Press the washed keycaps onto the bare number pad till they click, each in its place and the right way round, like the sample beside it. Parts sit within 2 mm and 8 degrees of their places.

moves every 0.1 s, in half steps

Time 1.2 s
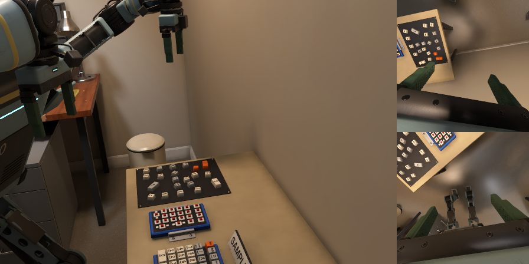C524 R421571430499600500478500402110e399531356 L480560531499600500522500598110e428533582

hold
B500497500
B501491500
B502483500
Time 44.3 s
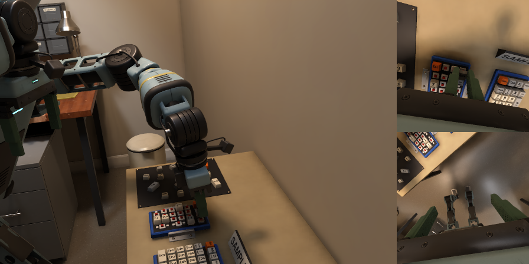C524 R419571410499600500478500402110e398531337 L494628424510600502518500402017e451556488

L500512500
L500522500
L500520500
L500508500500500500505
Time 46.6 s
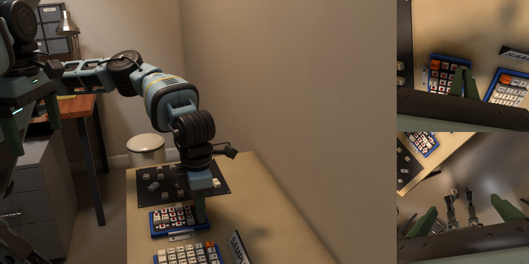C524 R419571410499600500478500402110e398531337 L493630423500600500518500402006e451560488

L500532500
L500534500
hold
hold
L500528502
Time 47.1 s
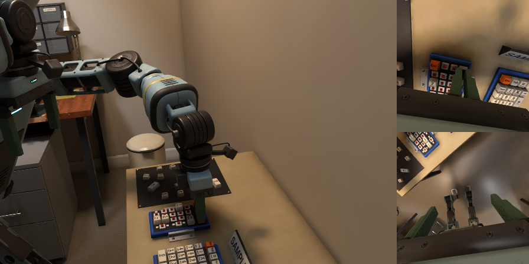C524 R418571410500600500478500402110e398531337 L493631423501600499518499402006e451560487

L500510500
L500490504502500500516
L495484516503496490500
Re500500500 L489484533502494482500e504448546
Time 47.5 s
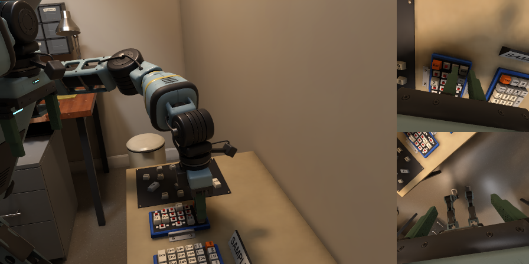C524 R419571410499600500478500402110e398531337 L493629425503600501519500402022e451557490

L479490558501490486500
L475494576502486496500
L471498585500484500500
L471498585500484502500
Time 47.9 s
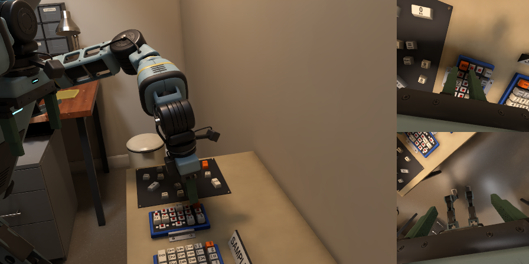C524 R419571410499600500478500402110e398531337 L488628440510599502528500404022e452548506

L471498587500484502500
L471500585500484500500
L471508581500484500500
L475518576500486502500
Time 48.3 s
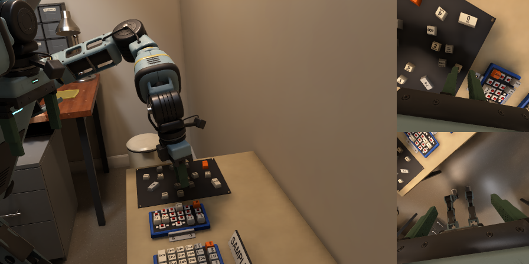C524 R419571410499600500478500402110e398531337 L482628458510599503540499408022e450544523

L481520560500488502500
L487518539500492502500
L494510519
hold
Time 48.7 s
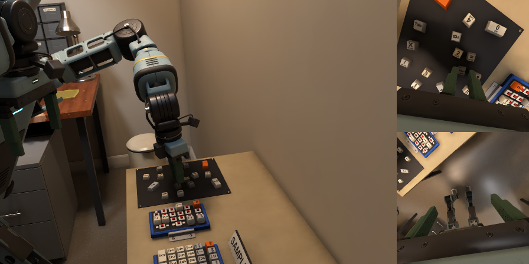C524 R419571410499600500478500402110e398531337 L479632468508600504545499411022e448545532

hold
hold
L502520500
L502536502500498500500
L500530502
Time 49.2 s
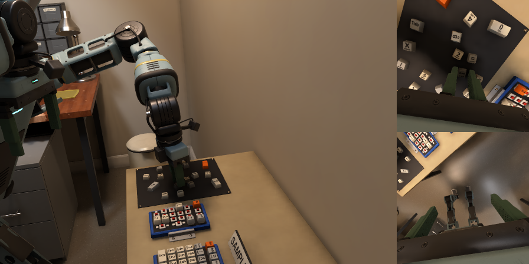C524 R419571410499600500478500402110e398531337 L479636468508600504546500411022e449547531

L500510500
hold
L500500500500500500493
hold
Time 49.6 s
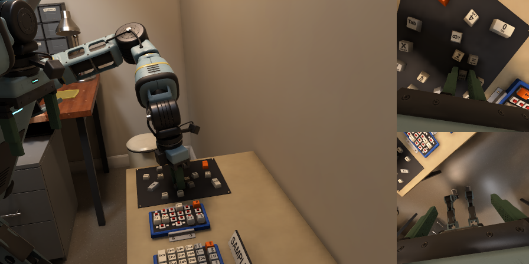C524 R419571410499600500478500402110e398531337 L479637468508600504546500411017e449547531

hold
L500500500500500500497
L500498500
L500484500
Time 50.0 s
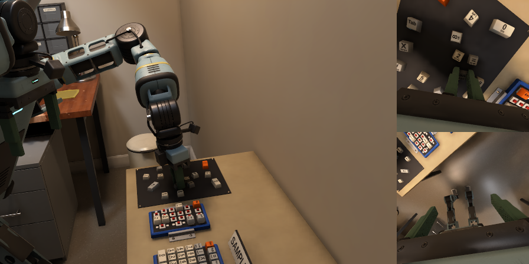C524 R419571410499600500478500402110e398531337 L479637468508600504546500411017e449547531

L502470496
L504468480502506500500
L510472459502512500500
L516478430500520500500
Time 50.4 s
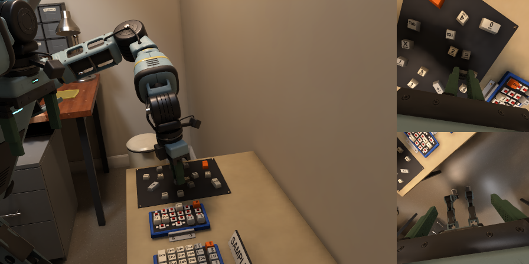C524 R419571410499600500478500402110e398531337 L480631463508600504542500409017e449545528

L522484410500524500500
L524490402500526500500
L522496406500526498500
L518500428500520498500
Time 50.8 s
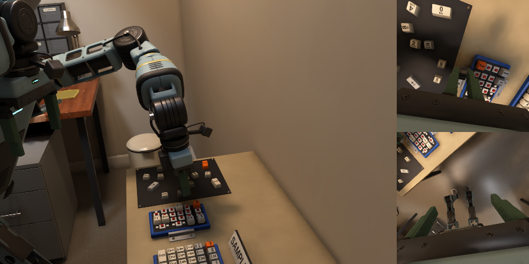C524 R419571410499600500478500402110e398531337 L485628443509600503525500403017e452548511

L512502453500514500500
L506502475
hold
hold
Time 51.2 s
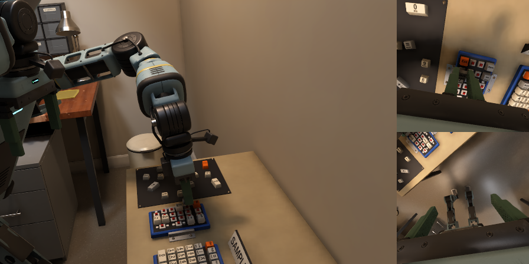C524 R419571410499600500478500402110e398531337 L486629437509600502518500402017e452550504

hold
hold
L500512500
L500524502
L500520502
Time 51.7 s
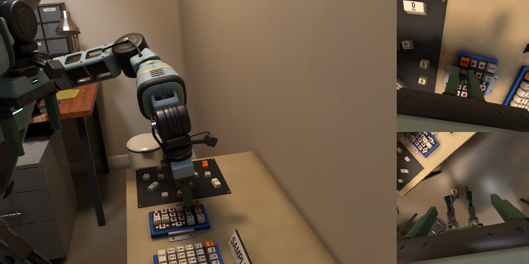C524 R419571410499600500478500402110e398531337 L486631437509600502519500402017e453552504

L500508500500500500505
hold
hold
L498492500
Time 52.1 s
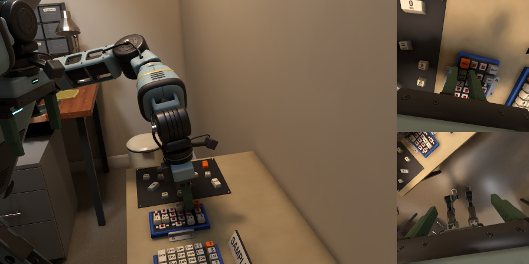C524 R419571410499600500478500402110e398531337 L486632437509600502519500402022e453552504

L496484500
L496484498497500510500
L494492499496500518500
L496498498497500514500
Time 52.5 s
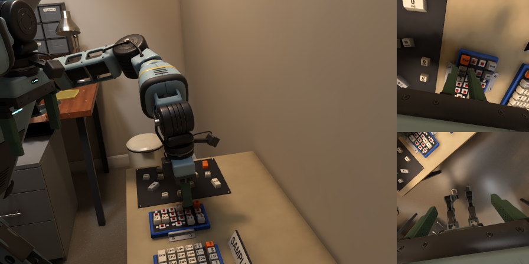C524 R419571410500600500478500402110e398531337 L485629437504600501519500402022e453553505

hold
hold
L500500500500500500486
hold
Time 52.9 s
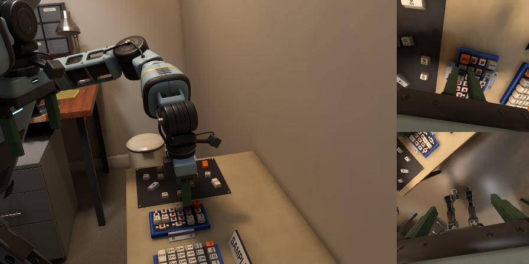C524 R419571410499600500478500402110e398531337 L485629436500600500518500402012e453553505

hold
hold
L498502500
L498508500
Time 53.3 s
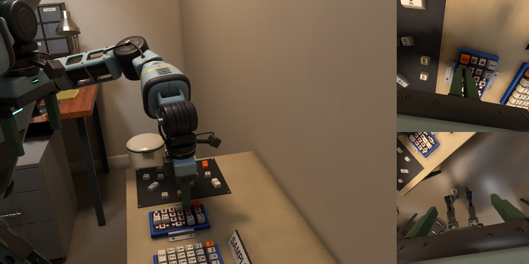C524 R419571410499600500478500402110e398531337 L485629436500600500518500402005e453553505

L500516502
L502524502
L502532500
L500534502
